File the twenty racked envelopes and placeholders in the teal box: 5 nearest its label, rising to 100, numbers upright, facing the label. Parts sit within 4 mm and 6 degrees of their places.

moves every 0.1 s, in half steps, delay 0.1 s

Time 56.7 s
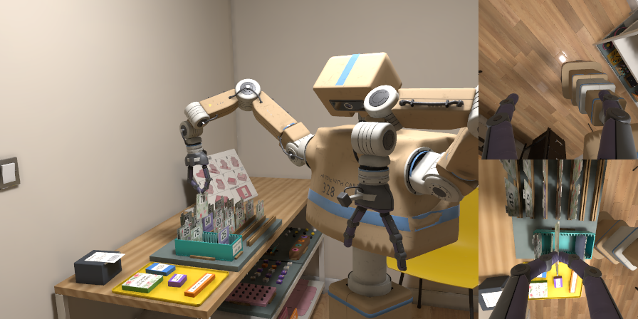C510 R459599661509600500592492461000t500494644i500505646e509512662 L561588469500600500453500588126t500575646i500426647e609516443

R486554461
R494552476
R499540490
R503526497
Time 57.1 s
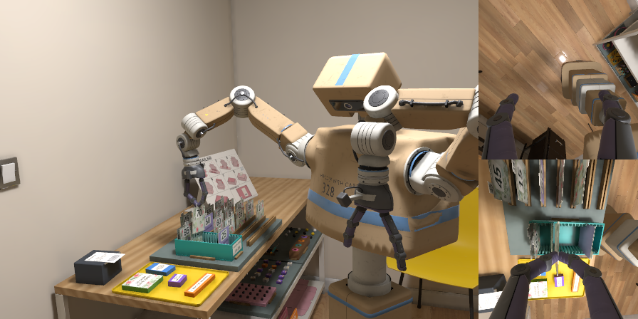C510 R456611654509600498592491461000t500494644i500505646e504518663 L561588469500600500453500588126t500575646i500426647e609516443

R503514500503500500500
R503510500509500498500
R499510493514500495500
R495512483519500494500
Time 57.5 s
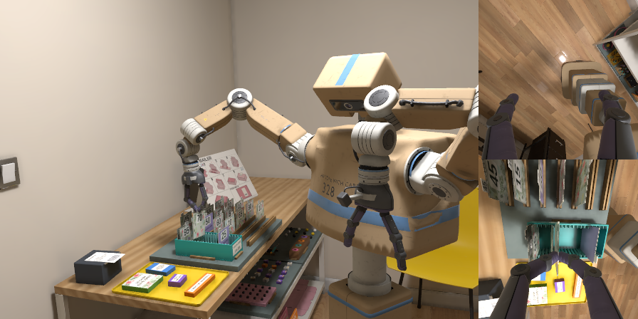C510 R456615655510600501591491460000t500494644i500505646e501520662 L561588469500600500453500588126t500575646i500426647e609516443

R494522476520500493500
R496534477516500494500
R498544486
R502544496503500500500
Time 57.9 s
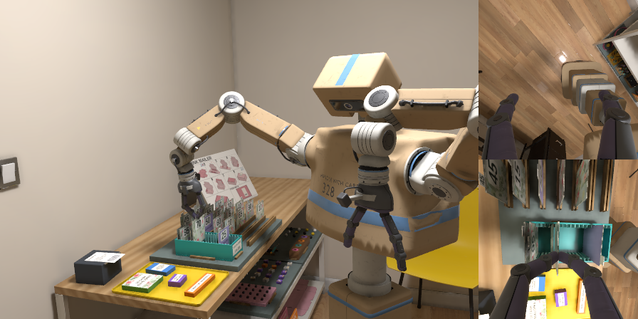C510 R455621650515598514591491459000t500494644i500505646e494522651 L561588469500600500453500588126t500575646i500426647e609516443

R503534500
R503524500
hold
R503500500
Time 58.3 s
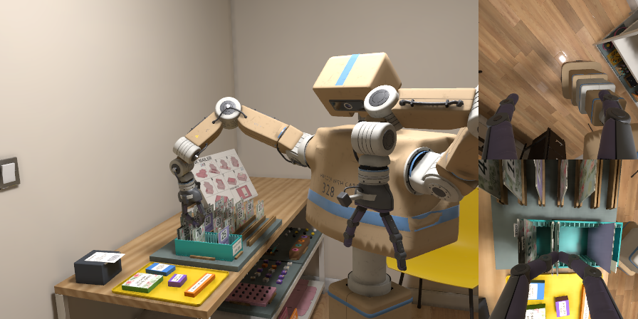C510 R455628650515598514591492459000t500494644i500505646e491526650 L561588469500600500453500588126t500575646i500426647e609516443

hold
hold
Rt500511495i500481490
R503494500t500501500i500499500
R503486500t500498500i500502500
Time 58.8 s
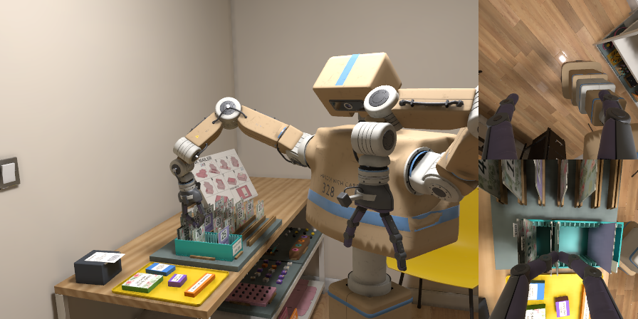C510 R455628650515598514591492459000t500493645i500505646e491527650 L561588469500600500453500588126t500575646i500426647e609516443

R504474502t500496500i500504500
R513456515t500493500i500507500
R529446533t500492500i500508500
R549460558t500496500i500506500
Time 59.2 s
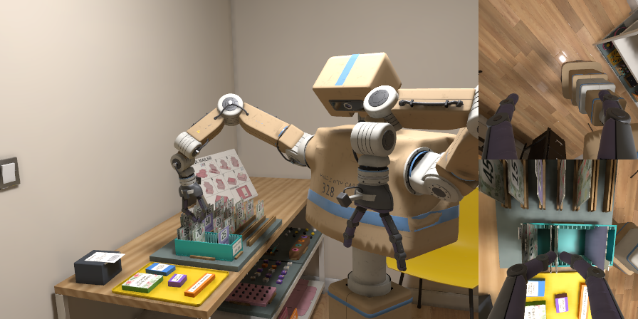C510 R456622652515598514591492459007t500488645i500511646e493524651 L561588469501600500453500588126t500575646i500426647e609516443

R563482578i500503500
R570496590t500500501
R573500590
R575498589500498500500
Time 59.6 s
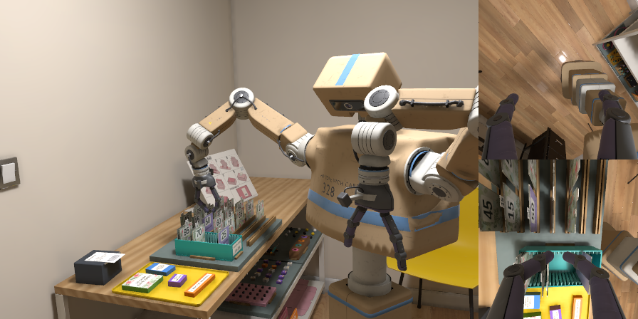C510 R468619668514598513591492459014t500485646i500515646e504520665 L561588469500600500453500588126t500575646i500426647e609516443

R575498589
R575498589
R572498589e557486527
R572496589
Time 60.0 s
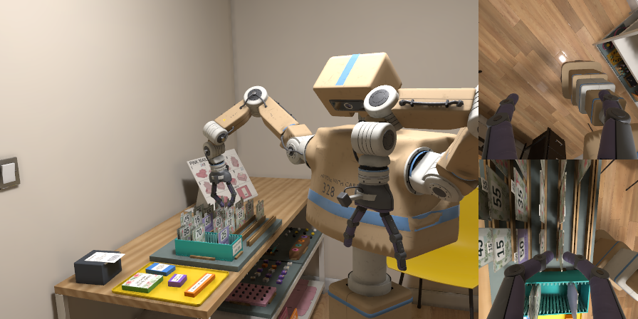C510 R483619686514598513591492460014t500484646i500515646e518519677 L561588469500600500453500588126t500575646i500426647e609516443

R572496589
R572498589
R572498589
R572496589
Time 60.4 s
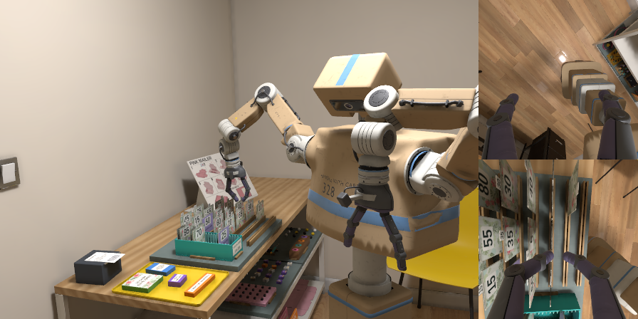C510 R498620705514598513591492460014t500484646i500515646e529516681 L561588469500600500453500588126t500575646i500426647e609516443

R573498587501500501500
R572506586
R564518577
R541532549
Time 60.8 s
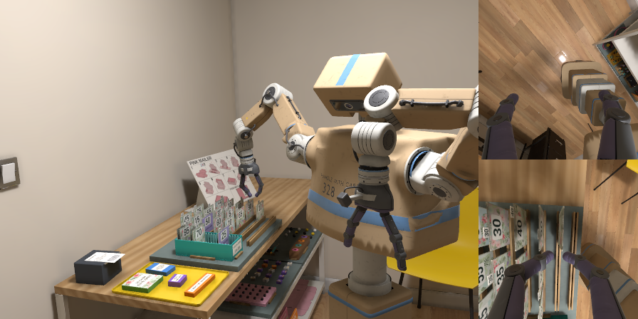C510 R513621722513598512591493460014t500484646i500515646e537517684 L561588469500600500453500588126t500575646i500426647e609516443

R520540522
R507534505
R503518500
R501506499
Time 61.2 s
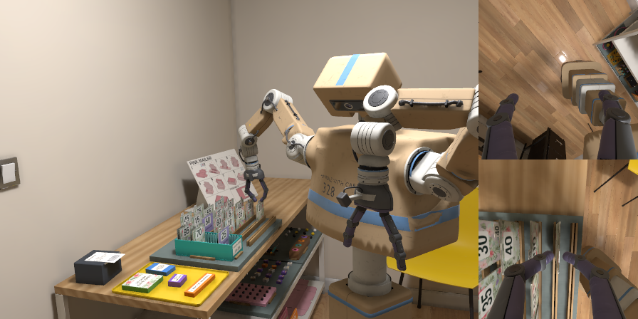C510 R516629727514598513591492460014t500484646i500515646e538522687 L561588469501600500453500588126t500575646i500426647e608516443

hold
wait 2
Rt500505500i500496500
hold
Rt500505500i500496500
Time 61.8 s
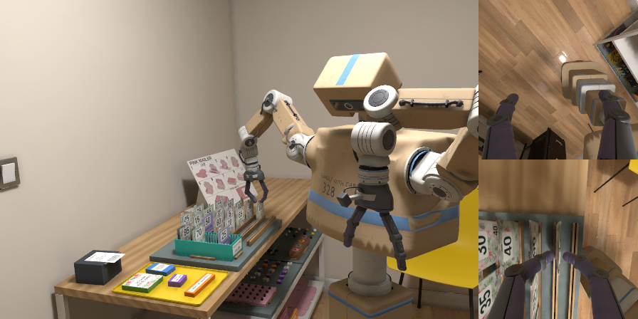C510 R516629727514598513591493460012t500485646i500514646e537523688 L561588469500600500453500588126t500575646i500426647e609516443

Rt500505500i500496500
Rt500505500i500496500
Rt500505500i500496500
Ri500496500
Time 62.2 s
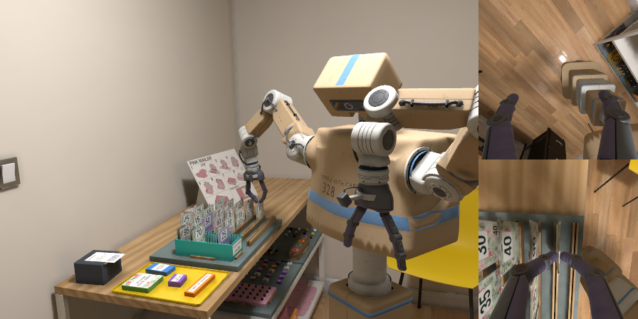C510 R516629727514598513591493460000t500492646i500509646e537523688 L561588469500600500453500588126t500575646i500426647e609516443

R501496499t500505498i500493497
R501486499t500514492i500479489
R503472500t500523485i500468478
R503448497t500524484i500465476
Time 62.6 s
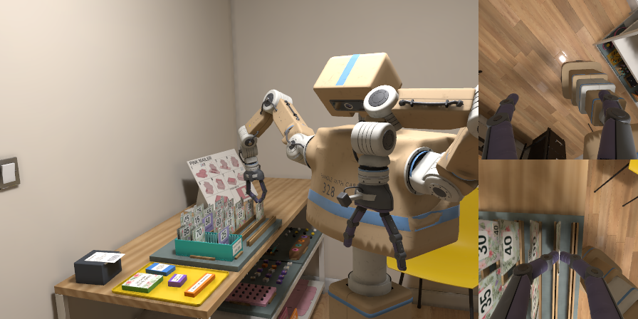C510 R516628727514598513591493460000t500495646i500508646e538522687 L561588469500600500453500588126t500575646i500426647e609516443

R503422494
R496412474t500523486
R484418444496500501500
R476440417493500501500
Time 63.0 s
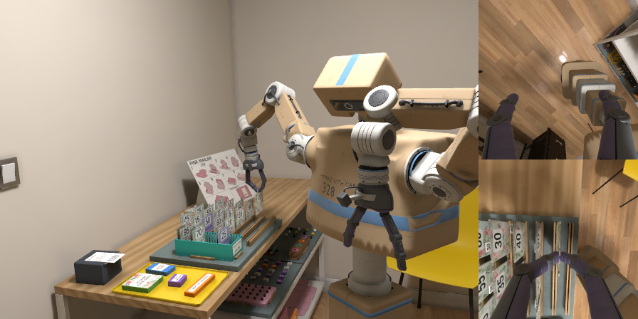C510 R516615725513598514591493460000t500496645i500507646e540513682 L561588469500600500453500588126t500575646i500426647e609516443

R470458401493500501500
R467472392e519486491
R466476388494502503500e524506511
R467476392491502502500e519520524
